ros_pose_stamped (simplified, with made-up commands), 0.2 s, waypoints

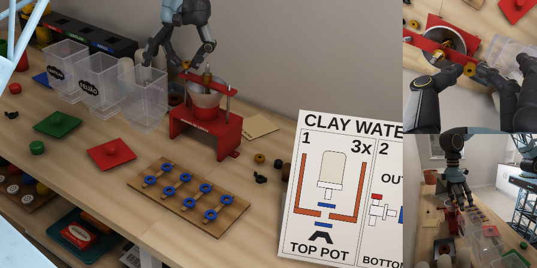R 763 201 228, 0 0 -100, -44 90 0, 22, tips 0 -25 175, 30 95 176, 0 21 177, -30 95 176. Camera 22 -457 728, 62 51 -59, 64 -76 2
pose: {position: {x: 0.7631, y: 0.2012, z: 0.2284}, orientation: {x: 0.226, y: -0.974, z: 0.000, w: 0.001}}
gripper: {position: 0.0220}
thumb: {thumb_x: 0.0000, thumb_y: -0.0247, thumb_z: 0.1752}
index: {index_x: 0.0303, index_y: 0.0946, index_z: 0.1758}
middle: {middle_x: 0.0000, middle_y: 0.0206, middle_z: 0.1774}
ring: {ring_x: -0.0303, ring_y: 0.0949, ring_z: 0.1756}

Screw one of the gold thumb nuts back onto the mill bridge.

pose: {position: {x: 0.7628, y: 0.2005, z: 0.2231}, orientation: {x: 0.226, y: -0.974, z: 0.000, w: 0.001}}
gripper: {position: 0.0074}
thumb: {thumb_x: 0.0000, thumb_y: -0.0141, thumb_z: 0.1715}
index: {index_x: 0.0303, index_y: 0.0947, index_z: 0.1757}
middle: {middle_x: 0.0000, middle_y: 0.0038, middle_z: 0.1714}
ring: {ring_x: -0.0303, ring_y: 0.0952, ring_z: 0.1756}
